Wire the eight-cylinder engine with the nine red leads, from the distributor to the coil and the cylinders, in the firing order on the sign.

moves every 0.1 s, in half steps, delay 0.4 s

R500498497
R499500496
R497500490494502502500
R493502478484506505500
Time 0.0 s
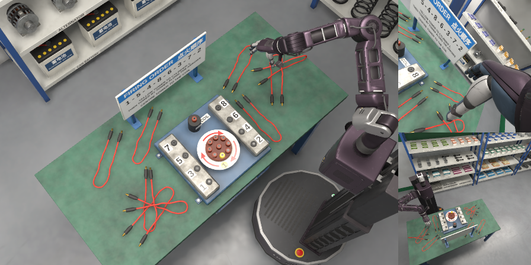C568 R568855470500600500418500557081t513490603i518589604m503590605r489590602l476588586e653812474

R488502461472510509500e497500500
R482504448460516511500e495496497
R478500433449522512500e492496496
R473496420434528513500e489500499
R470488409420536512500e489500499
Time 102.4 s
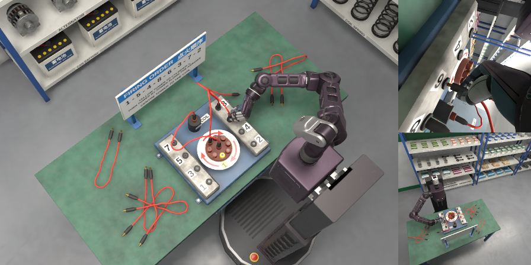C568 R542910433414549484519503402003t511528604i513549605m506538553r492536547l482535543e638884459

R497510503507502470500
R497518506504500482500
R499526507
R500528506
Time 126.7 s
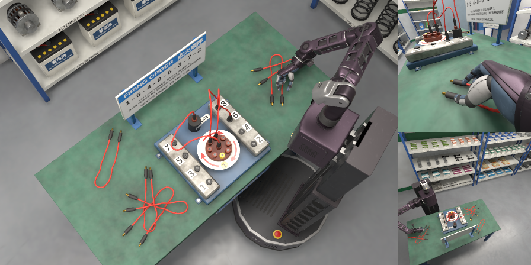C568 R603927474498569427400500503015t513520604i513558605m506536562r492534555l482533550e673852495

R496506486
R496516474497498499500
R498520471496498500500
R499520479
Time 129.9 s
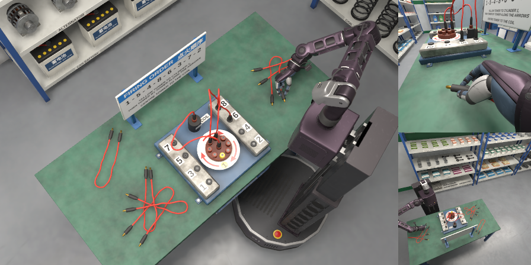C568 R600919466514578439403500478002t511530604i513551605m506538553r492535548l482534543e672851496

R465456462529446520500
R465456462528446523500t504527487r500501499l500501499
R467458461524446525500
R468462463522446529500
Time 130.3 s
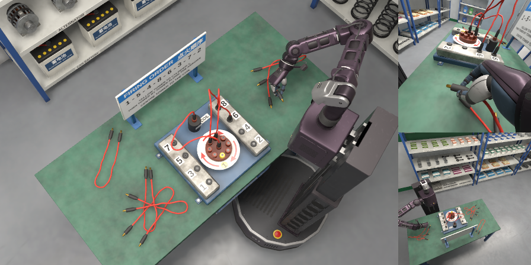C568 R594910460523591465416500445002t512530604i513551605m506538553r491535548l482534543e664854500

R469466465520446530500
R469470465517446532500
R471474464515448533500
R471478464511448533500
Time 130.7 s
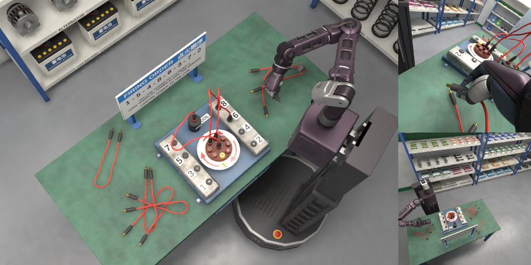C568 R587902454516598488441500419002t512529604i513551605m506538553r491536547l482535542e653857503

R470482467509446534500
R470484467506446536500
R470488469504446537500e464506503
R471492468500446538500
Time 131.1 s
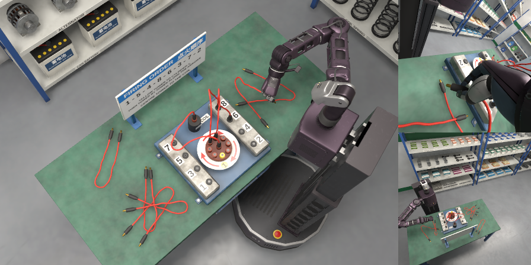C568 R581897448496600501472500404002t512529604i513551605m506538553r491536547l482535542e642859505

R470496469496446535500
R470500469493448535500
R468502470490446534500
R467504469488446533500
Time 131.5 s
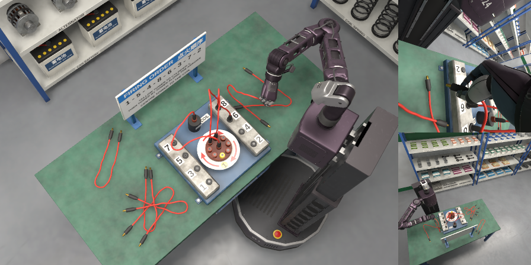C568 R575895442472596498508500400002t512529604i513551605m506538553r491536547l482535542e634861506

R464508468485446533500
R459514464480448533500t502527487
R456520459479448531500
R455532453482456525500
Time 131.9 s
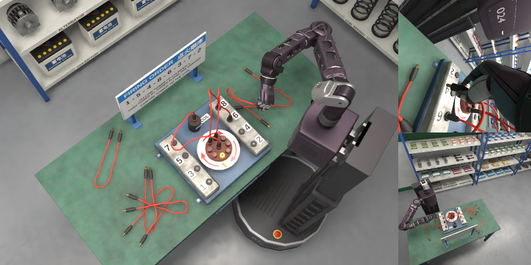C568 R568895436455587479542499409002t512529604i513551605m506538553r491536547l482535542e627866504

R455542450485464518500
R459546452488476512500e445538468
R466540460492484507500e457530472
R481524476498492504500
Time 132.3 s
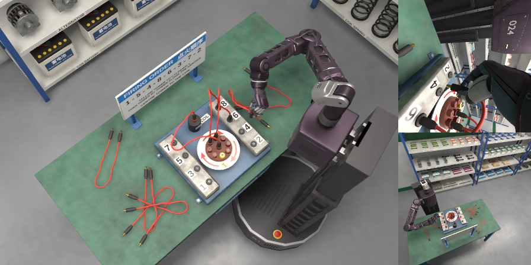C568 R560898428451573452570500428002t512530604i513551605m506538553r491536547l482535542e617875500

hold
hold
hold
hold
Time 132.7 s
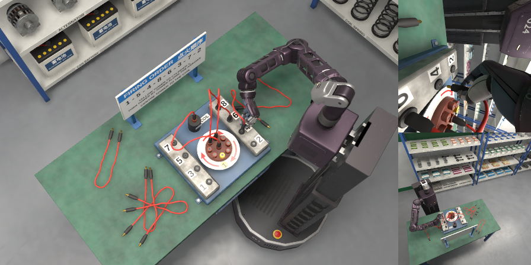C568 R554905420454567442578500438002t512530604i513551605m506538553r491536547l482535542e608882494

hold
hold
hold
hold
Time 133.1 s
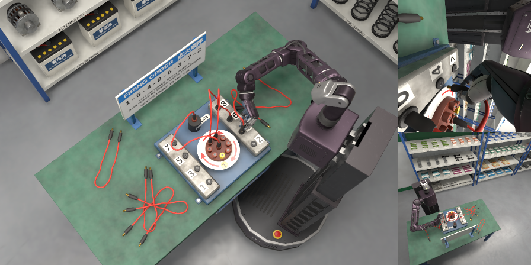C568 R554905420454567442578500438002t511530604i513551605m506538553r491536547l482535542e608882494

hold
hold
hold
hold
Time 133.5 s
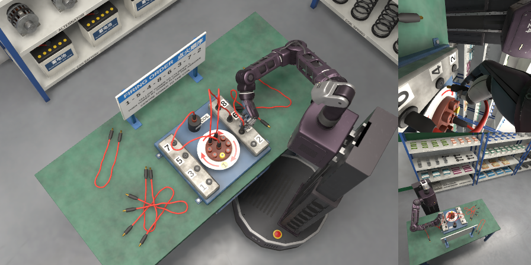C568 R554905420454567442578500438002t511530604i513551605m506538553r491536547l482535542e608882494

hold
hold
hold
R501502497502500496500
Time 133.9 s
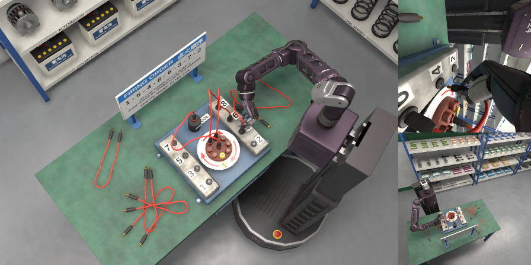C568 R554905420454567442578500438002t511530604i513551605m506538553r491536547l482535542e608882494

R499506498508500493500e489484505
R499508498508500490500
R499506498508500490500e484476505
R501504497
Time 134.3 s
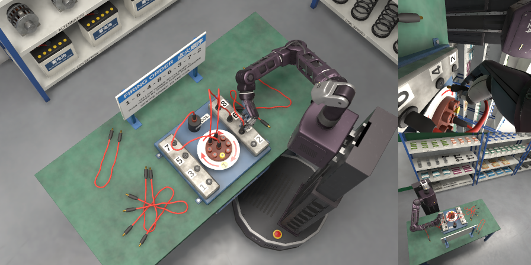C568 R554906420454568442578500438002t511530604i513551605m506538553r491536547l482535542e608882494

R501502497503500498500
hold
hold
hold
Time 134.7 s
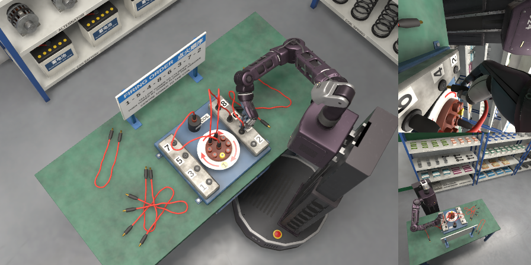C568 R554907421459573446578498438002t511530604i513551605m506538553r491536547l482535542e606878495

hold
hold
hold
hold
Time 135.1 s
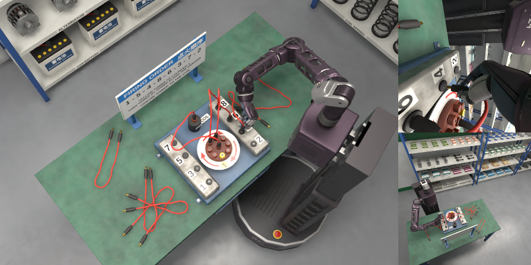C568 R554907421458573446578498438002t511530604i513551605m506538553r491536547l482535542e605878495

hold
hold
hold
hold
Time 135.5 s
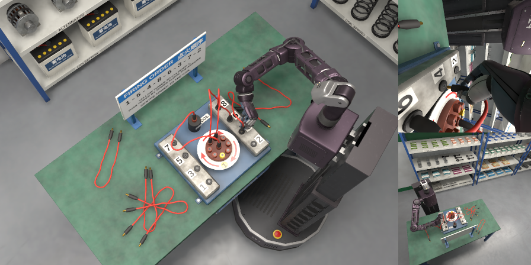C568 R554907421458573446578498438002t511530604i513551605m506538553r491536547l482535542e605878495

hold
hold
hold
R501506497
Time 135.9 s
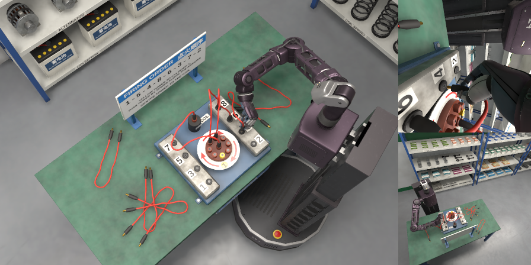C568 R554907421458573446578498438002t511530604i513551605m506538553r491536547l482535542e605878495

R501514497
R501518497
R501516497
R501510497
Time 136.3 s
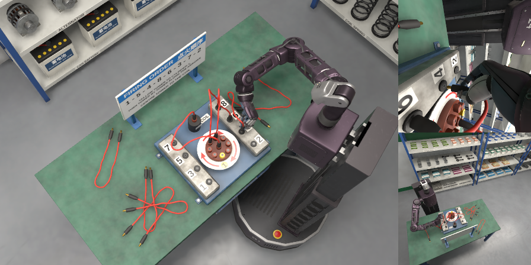C568 R554907421458573446578498438002t511530604i513551605m506538553r491536547l482535542e606878495

hold
Rt507526487
hold
hold
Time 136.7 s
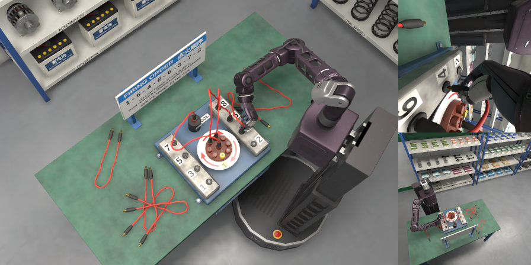C568 R554910421458573446578498438002t509530603i513551605m506538553r491536547l482535542e606879494

hold
hold
hold
R496512500
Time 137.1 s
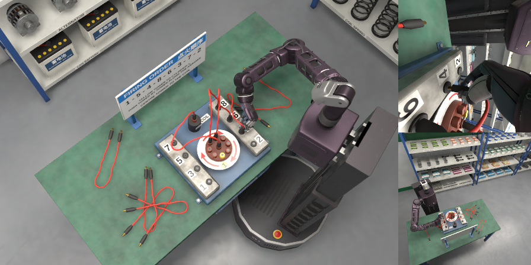C568 R554910420458573446578498438002t510530603i513551605m506538553r491536547l482535542e606880494

R494520501t507524489i505476489
R492528502
R492528502t506523490i504477490
R494526501
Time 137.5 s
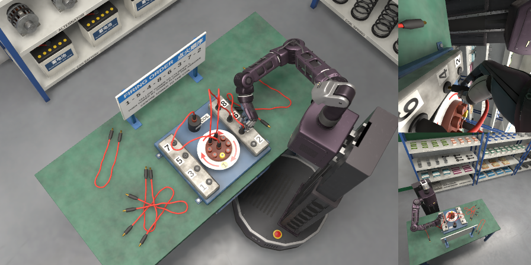C568 R554910421458573446578498438002t510530603i513551605m506538553r491536547l482535542e606880494

Rt504522491i504477490
Ri504477490
Rt505521491
hold
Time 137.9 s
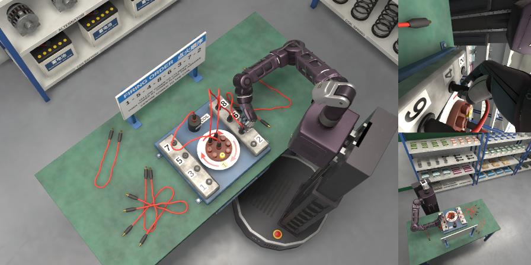C568 R554913421458572445578498438002t510531603i513552605m506538553r491536547l482535542e606881494

R495508496
R499496494
R500490493
R500492493
Ri504479491
hold
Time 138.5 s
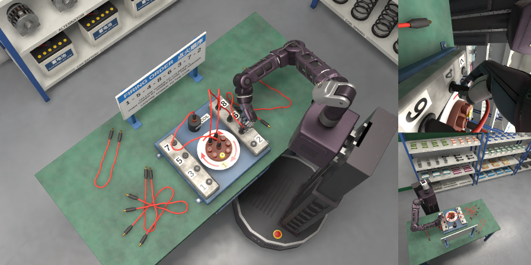C568 R554913421458573446578498438002t511530603i513552605m506538553r491536547l482535542e606881494

hold
Rt501512496i502489496
Rt499500500i500499500
Rt500498500i500502500
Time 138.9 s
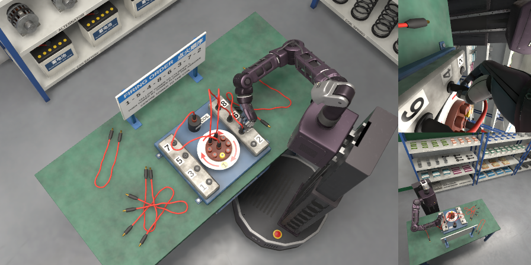C568 R554912421459573446578498438003t512529604i513552605m506538553r491536547l482535542e606881494

Rt500497500i500503500
hold
R501500497
R508490505502502499500i500499500
R519472519503504498500e520474521
R531450535506510494500
R540436546512518488500t500499500m500499502r500500501l500500501
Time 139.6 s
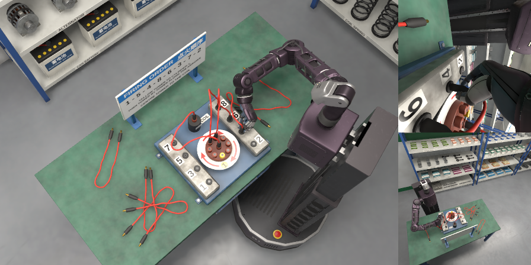C568 R554912420458573446578498438008t513526604i513554605m506538553r491536547l482535542e606881494

R540438543517528482500t500495500i499504500m500499505r500499503l500499503
R534450533524536474500i499505500m500499504l501498505
R525468522527544467500t500496500m500498504r500499505l500499503
R517480516525546464500m500500505l500499504
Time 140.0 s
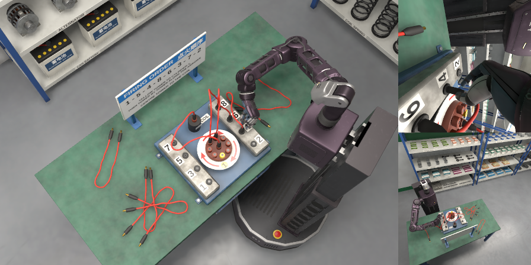C568 R558906425458575450575498434007t513526604i513554605m506538553r491536547l482535542e612874499

R513490511522548463500r500500503l500499503
R510496508518548461500
R510502508516550457500r500500502e490472503
R508506509513548457500m500500501l501500501e493476504
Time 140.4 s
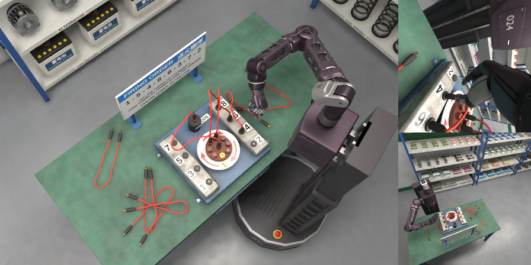C568 R564897433463589473557499418013t512521604i512558605m506536558r491535551l482534547e616864503

R508514509509548457500
R506520510506548456500
R507528512504548456500r500499501
R508532514499548456500
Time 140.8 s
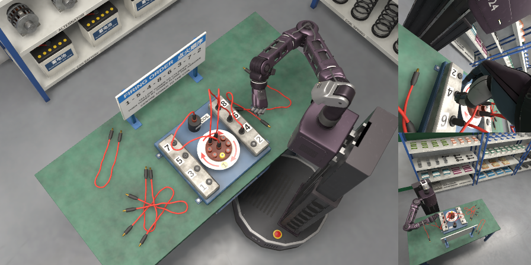C568 R567897436482598493527499404014t512521604i512559605m506536561r492534554l482533549e614859504

R508538514496548458500
R508542514493550458500
R509548515488548458500
R509552515487548459500
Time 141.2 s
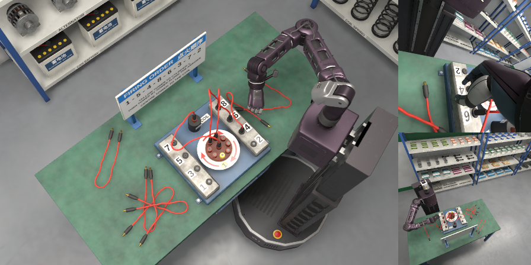C568 R569901438510600499496499400014t512520604i512559605m506536562r492534555l482533550e614860503

R511560514483546461500e535528500
R513568511481546465500e536532497
R515572505482538471500e532534495
R516568495486528481500
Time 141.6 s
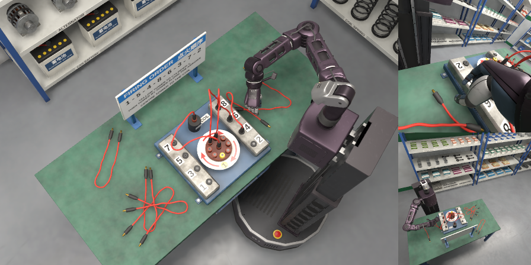C568 R571910441535593486464499407014t512520604i512559605m506536562r492534556l482533550e619865503

R512550493494516490500
R506526494
R501508497500502500500
hold
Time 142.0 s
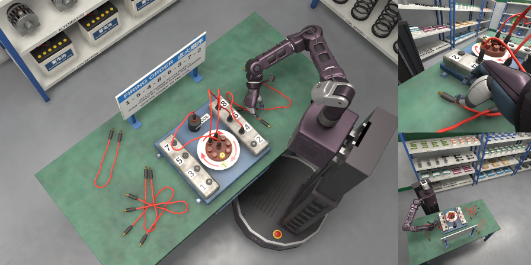C568 R574922442548580464440500420014t512520604i512559605m506536562r492534556l482533550e625871502

hold
R508508490499498498500
R517518482497498495500
R521528478496498493500
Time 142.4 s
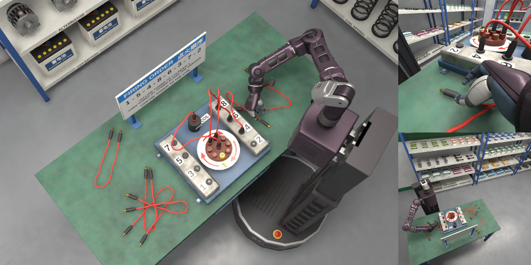C568 R576927441548578460436500423014t512520604i512559605m506536562r492534556l482533550e626873502

R519530481i500499500
R512530488499500498500t501504499i501496499r500500499
R504524495t500502500i500497500r500501500
R501516497t501504499i501496499
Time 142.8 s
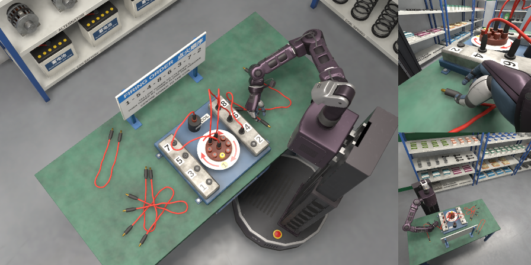C568 R578929440550576459436500423014t512520604i512559605m506536562r492534556l482533550e626875501

Rt501509498i501492498m500500498r500500498l500500498
Rt500501500i500499500m499500500r500499500l499500500
Rt500504499i500496499m500500499r500500498l500500499
Rt500508498i501492498m500500497r500500498l500500498
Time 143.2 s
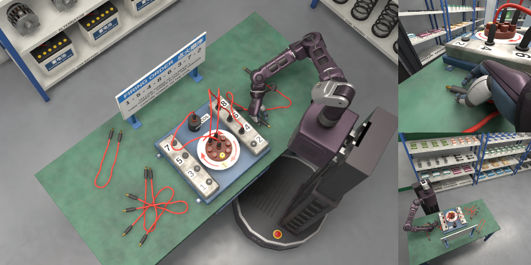C568 R580934438551575458436500423011t513523604i513556605m506536562r492534555l482533550e626878500

Rt501510497i502490497m500500497l501501498
Rt501510497i502490497m500500497r500500498l501501498
Rt501511497i501490497m500500497r500500498l501501498
Rr500500498
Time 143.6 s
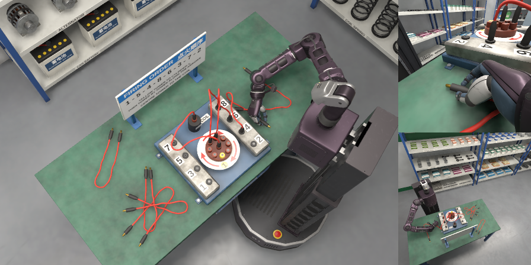C568 R580935438551575458436500423005t513526603i513552604m505536561r492534554l482533549e626878500

Rm500500497r500500498l500500498
Rt501511497i502489497r500500498l500500498
R499486498t502518493i503482493r500500498
R499462498t503524490i505477489m500501499r500501498l500501498
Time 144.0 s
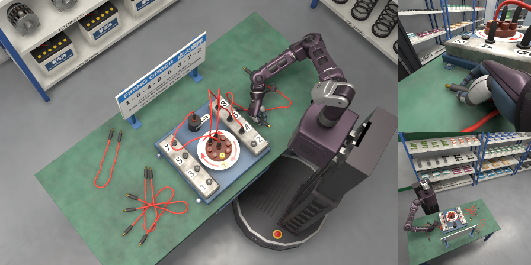C568 R580935438551575458436500423003t513528603i514551604m506536557r492534551l482534546e626878500

R495432499501500502500t503524489i505476488m500501499
R486408499504502507500t503526489i505475488m500501499e504450518
R471390499510504513500m500501499r500501499
R456380496517506520500
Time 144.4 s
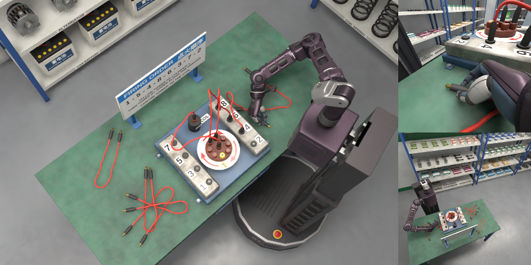C568 R580933438551575458436500423003t513528603i513550604m506536555r492534549l482534544e627876501

R446374496522506524500
R441374496523506526500
R440374497524506525500e462424507
R440374497526508527500e459420502
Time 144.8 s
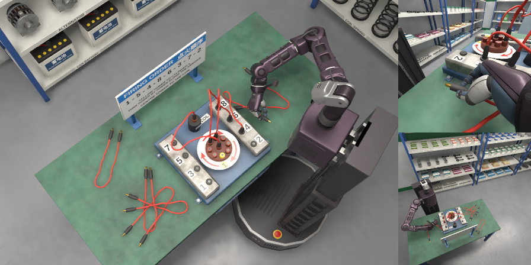C568 R576916438546580461435500424003t513529604i513550605m506538553r492535548l482535543e626866504

R439374495526508527500e457420498
R441378496523508526500e460420492
R446390496522506524500
R456410496519504519500
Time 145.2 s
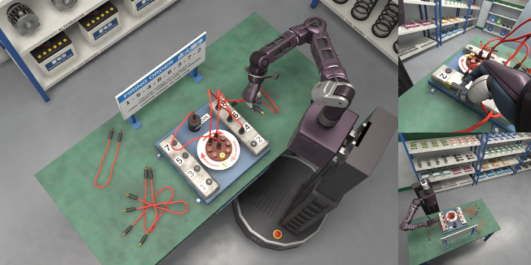C568 R564892438530592473432501427003t513529604i513550605m506538553r492535547l482535543e619852505

R470436497514504512500
R485466498
R496490498502500503500
hold
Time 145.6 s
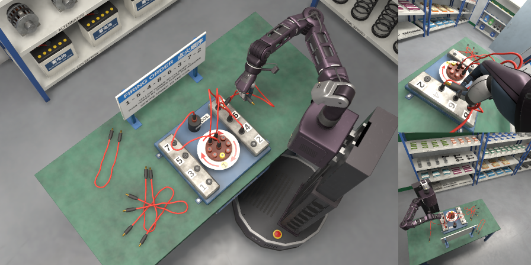C568 R553871438513598486429500430003t513529604i513550605m506538553r492535547l482535543e612838503

hold
hold
hold
hold
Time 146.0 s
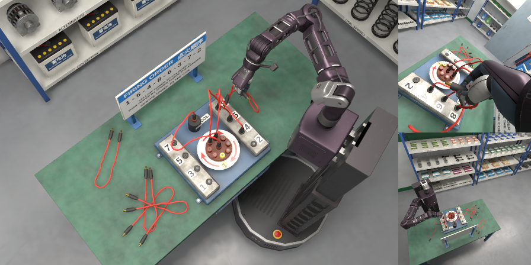C568 R550864438509599491428500431003t513529604i513550605m506538553r492535547l482535543e610836503

R498502497
hold
hold
R501500497
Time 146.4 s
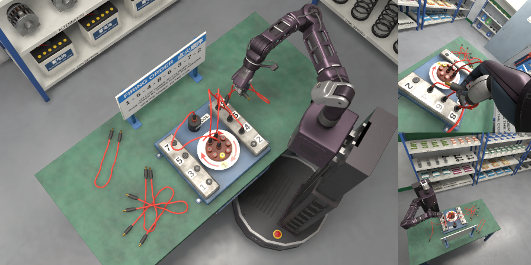C568 R550864438509599491428500431003t513529604i513550605m506538553r492535547l482535543e610836503

hold
hold
B497502500
B489506500
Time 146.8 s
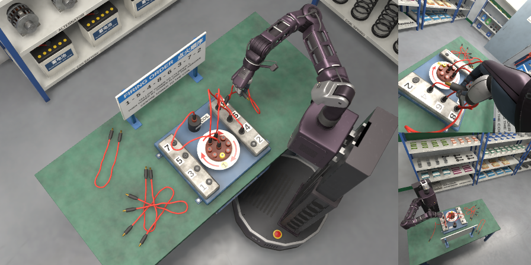C568 R550865438509599491428500431003t513529604i513550605m506538553r492535547l482535543e610836503

B477511500
B465517501
B454522501
B447526501
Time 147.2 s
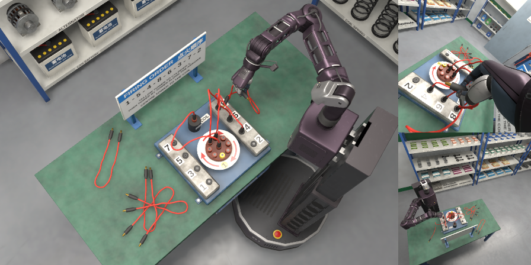C568 R550865438509599490428500431003t513529604i513550605m506538553r492535547l482535543e611836501

B442529501
B440530501
B442529501
B445527501
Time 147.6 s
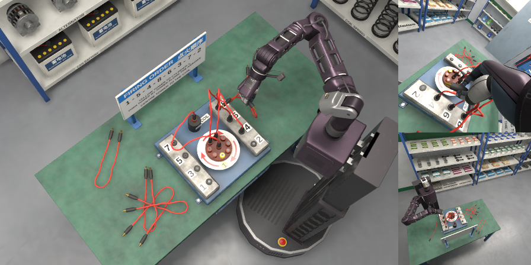C568 R559865423509599491428500430003t513529604i513550605m506538553r492535547l482535543e620836484

B452523501
B460519501
B472514501
B484509500
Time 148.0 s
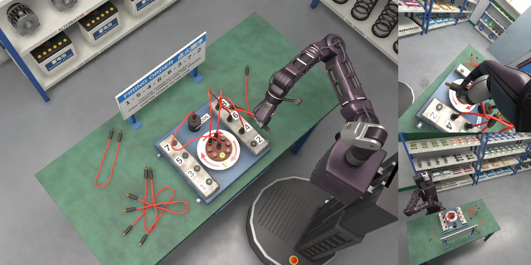C568 R572865399509599491428500430003t513529604i513550605m506538553r492535547l482535543e633836461

hold
hold
hold
hold
